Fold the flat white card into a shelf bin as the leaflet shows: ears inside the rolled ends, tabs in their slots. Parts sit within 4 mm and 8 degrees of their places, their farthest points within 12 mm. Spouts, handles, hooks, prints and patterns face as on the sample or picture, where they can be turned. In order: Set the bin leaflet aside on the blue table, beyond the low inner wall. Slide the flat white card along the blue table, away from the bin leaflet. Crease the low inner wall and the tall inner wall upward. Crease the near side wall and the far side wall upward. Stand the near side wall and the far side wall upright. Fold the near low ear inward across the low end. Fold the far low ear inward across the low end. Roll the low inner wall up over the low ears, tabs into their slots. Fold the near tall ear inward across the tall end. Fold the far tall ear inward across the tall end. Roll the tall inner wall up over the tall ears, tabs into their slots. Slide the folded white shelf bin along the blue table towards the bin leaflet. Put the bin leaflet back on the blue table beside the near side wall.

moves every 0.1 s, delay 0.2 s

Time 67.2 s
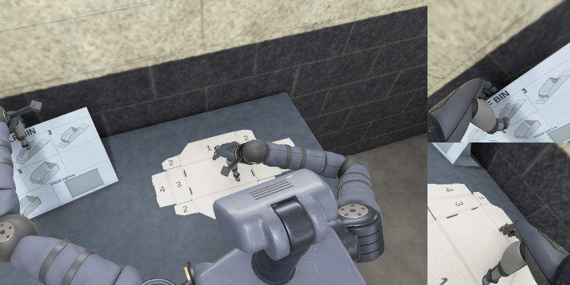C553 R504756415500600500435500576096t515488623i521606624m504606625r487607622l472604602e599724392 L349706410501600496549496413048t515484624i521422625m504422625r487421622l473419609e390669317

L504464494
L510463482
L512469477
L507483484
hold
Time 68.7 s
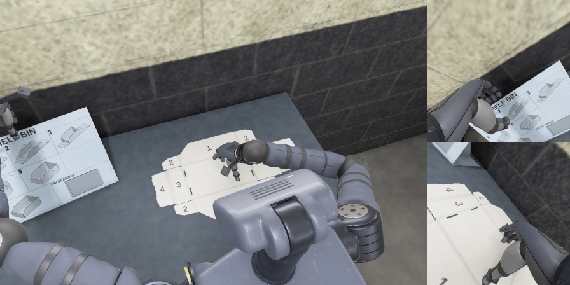C553 R504756415500600500435500576077t515488623i517605624m504555604r485557610l473570608e599724392 L352687404501600498549498413048t515484624i521422625m504422625r487421622l473419609e390662312

Rr500500489l501500481
Rl500502495
Rr500500499l501500498
hold
Rl500500498
Lt500501500i500499501m500501500
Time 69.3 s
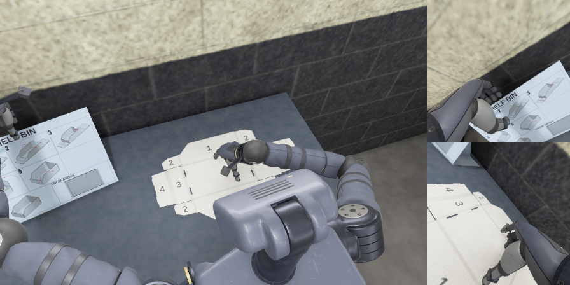C553 R504756415500600500435500576072t515488623i515605624m506544575r490540566l479539560e599724392 L352687404501600498549498413048t515484624i521422625m504422625r487421622l473419609e390662312

Lt500507501i499492502m500511495r500506498l500501500
Lt500516501i497483501m501526480r501523487l502517497
Lt500523499i495481499m502531461r502535468l506537482
Lt500520498i496482497m502521458r503530455l506539460
Lr501514460l502522457
Lr501503478l501505473
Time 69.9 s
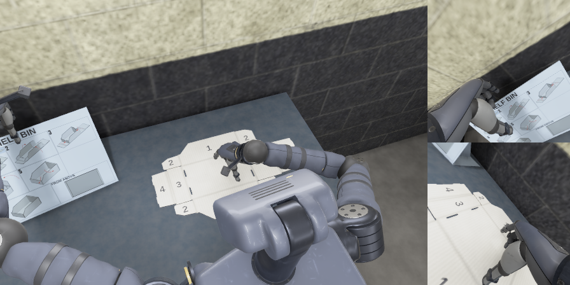C553 R504756415500600500435500576072t515488623i515605624m506544575r490540566l478539559e599724392 L352687404501600498549498413065t515507624i516399625m506455587r489457589l478457589e390662312

Lm500500496l500499489
Lt500501500r500500498l500499497
Ll500499497
hold
Ll501500499
R502500501500499500500t500505502i500490502 L504501499500502500500t500493501i499504501
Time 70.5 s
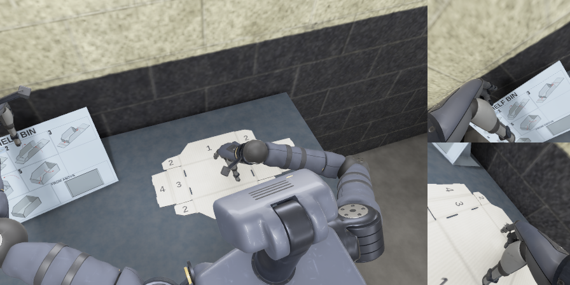C553 R504756415500600500435500576072t515488623i515605624m506544575r490540566l478539559e599724392 L352687404501600498549498413072t515512623i516394624m506456574r490460567l478461560e390662312

R510500504501495501500t500512501i500483498 L517507497501508500500t500486501i499511501e495503485
R518499508501490501500i500484496 L530513494501514500500t500486501i500512501
R522499509501488501500t500511499i500487488 L538516492502518500500i500513495
R523500509501488501500t500510494i501490485 L538518492502519500500i500513488
R522501509500488501500t500512487i500496492 L537519494501518500500i501512483
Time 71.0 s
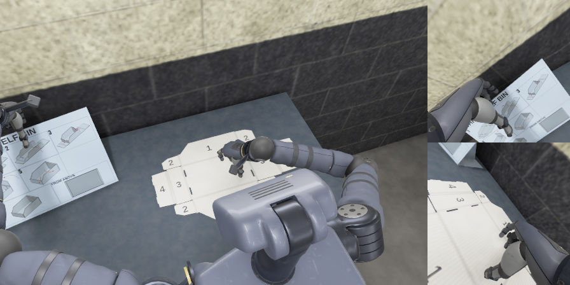C553 R510755418499600501427499568048t515501624i515585619m506544575r490540566l478539559e607720390 L363692402500600499533500406050t515498626i515409624m506456574r490460567l479461559e387665304

R522500509500488501500t501511486i500499498 L536520495501518500500t500500497i500503492
R522500510501488501500t500509498i501494497m500500498r500500498l501500499 L536521496501518500500t500495493i500502494
R523500509501488501500t499498501i500498497m500500499r499500500l501500500 L536522496501518499500t501489486
R523500509500488501500t500500497i500501500 L535523497501518499500t501488490i500503499r500499499e498508493
R523501509500488501500i499503500m500500501r500500501l500500501 L534524498502518499500t500488500i501510497m500500497r500500498l500500498e499505494
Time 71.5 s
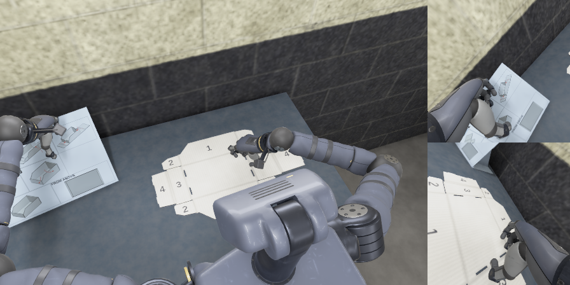C553 R522756422497600502413497550029t516515614i516576608m506544573r490540565l479539559e620713385 L382703399499600502501502400036t516490618i516421608m506456574r490460567l479461559e385672297

R522501509501488501500t500501495i500501499 L534525498502518499500t499502500i500500499m500501500r500500499l500500501e499507497
R523501509501488501500t500501497 L534525498501518500500t499502496i500499499m500500501l500500501
R523500509500488501500t500500498 L534526499501518500500t500503492i499495501r500500501
R523502508500488501500 L535528498501518499500
R523502508500488501500 L534528498501518499500t500500497
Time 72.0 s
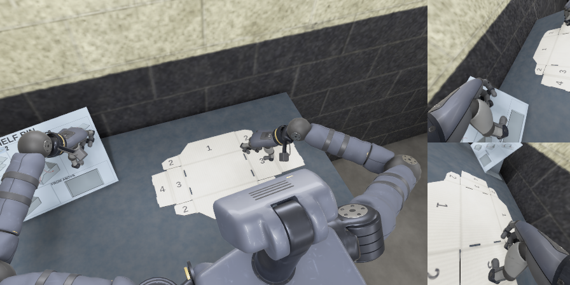C553 R534756427495600502405495530030t516516607i516578607m506544574r490540566l479539560e628707381 L400716399500600504468504405030t516485611i516423607m506456574r490460566l479461560e384676296

R524502509500488501500 L533529498501518499500i500499500
R524502508500488501500 L533530498501518499500t500500499
R524502508500488501500 L533531498501518498500
R524502508500487501500 L533532499501518498500e502509513
R524504509500487501500 L532533499501518499500e504511517
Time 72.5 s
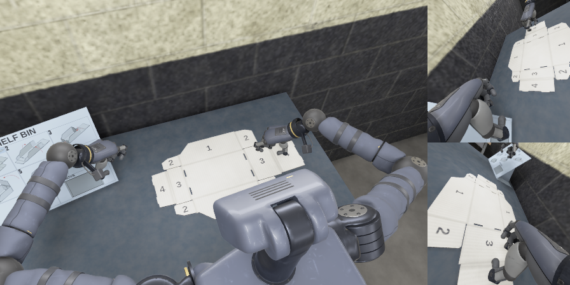C553 R546757432492600500401492509031t516515607i516578607m506544574r490540566l479539560e631706378 L418732398504600505439507421030t516484607i516422607m506456575r490460566l478461560e384682300

R524505509500488501500 L532533499501518499500e504513517
R524507508500488501500e498501502 L531535499501517499500
R524508508500488501500 L530536501501517499500
R524508509500488501500 L530535502501518498500
R524510508500488501500 L530538501501518498500
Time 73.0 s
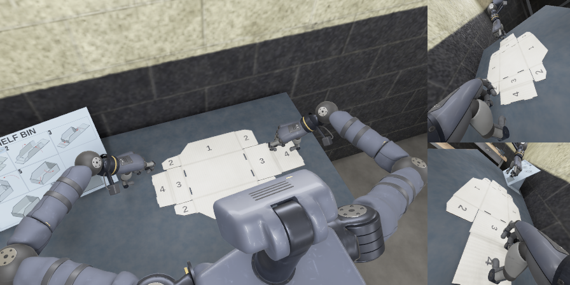C553 R559760436490599499401490486031t516515607i516578607m506544574r490540566l479539560e630706379 L435750398507600505417509445030t516484607i516421607m506456575r490460566l478461560e387689311

R522509508500489501500 L526534502501516499500
R514505505500493500500 L516521501500510499500
hold
hold
hold
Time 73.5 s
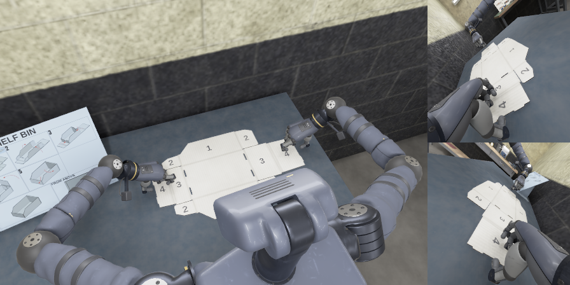C553 R567763439489599497405488471031t516515607i516578607m506544574r490540566l479539560e627708381 L446763399511599504407511465030t516484607i516421607m506456575r490460566l478461560e392698320

hold
hold
R501500500 L499500501
hold
hold
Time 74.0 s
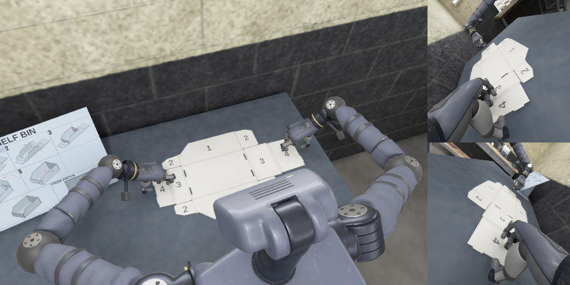C553 R567763439489599497405489472031t516515607i516578607m506544574r490540566l479539560e627708381 L446763399511599504407511465030t516484607i516421607m506456575r490460566l478461560e392698320

R500501500 L500501500
R501506500 L500506500
R501511500 L500510500
R500511500 L500511500
R499508500 L500508501
R500504500 L500505500
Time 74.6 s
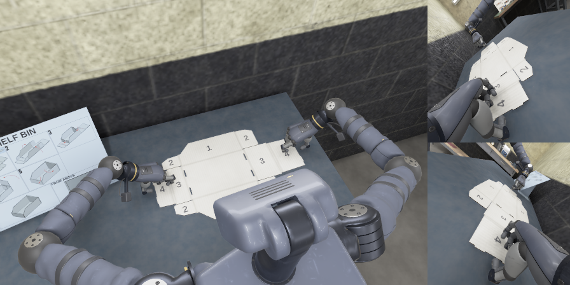C553 R568766439489599497405489472031t516515607i516578607m506544574r490540566l479539560e627709381 L446766399511599504407512465030t516484607i516421607m506456575r490460566l478461560e392700320

R500502500
R500502500
hold
R499502500 L501502500
R495502499 L505502502
R491502497 L509502503
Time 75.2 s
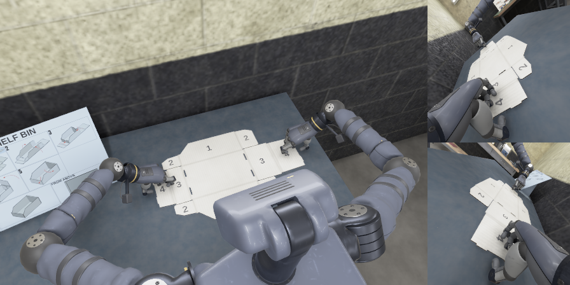C553 R568767439490599497405489472030t516516607i516578607m506544574r490540566l479539560e626710381 L446767399511599504407511465030t516484607i516421607m506456575r490460566l478461560e393700320

R490502497 L510502503
R491502497 L508502502
R493501498 L506501502
R493500498 L507500502
R493497498t500503499 L507499501
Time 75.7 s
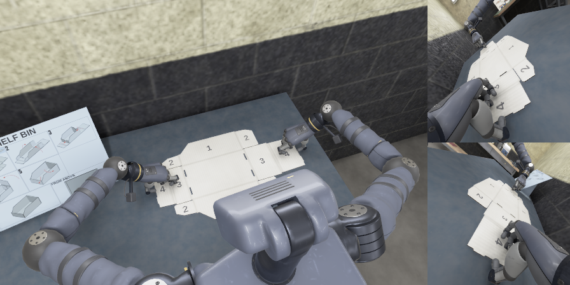C553 R565767438490599498405490472032t516514608i516578607m506544574r490540566l479539560e626710381 L449767400510599504407511465032t516486607i516421607m506456575r490460566l478461560e393700322

R493494497t500504499 L507497501
R492490497t500505498 L507494501t500496499
R492487497t499506497 L508490501t499495498
R490484497t499507497 L509488502t499493497
R489482496t498508496 L511487502t498492496
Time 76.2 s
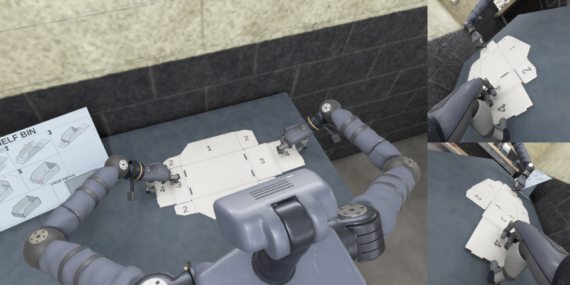C553 R564764438490599497404490472035t517511609i516578607m506544574r490540566l479539560e627709381 L449766400510599504407511465035t517489609i516421607m506456575r490460566l478461560e393699322

R486481495t498509496 L513487503t498491496e501491506
R484482495t498509495 L515488504t498490495
R482485494t498509495e499495504 L517490505t498489494
R481489494t498509495 L517494505500501499500t498489494
R485498496 L514501504t498491495
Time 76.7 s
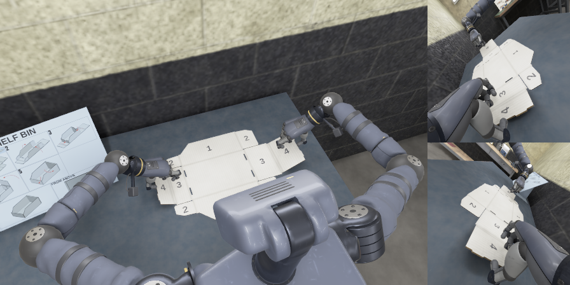C553 R561754437491600498404490472032t517514607i516578607m506544574r490540566l479539560e628705382 L451759401509599504407510464034t517488608i516421607m506456575r490460566l478461560e393695324

R491506499 L506507503t498496497
R501513503t500500499 L496510500t499501499
R510516505t500498500 L489512496
R516518505t500496501 L484515493t501506502
R517517506t500495501 L483518493t502508503
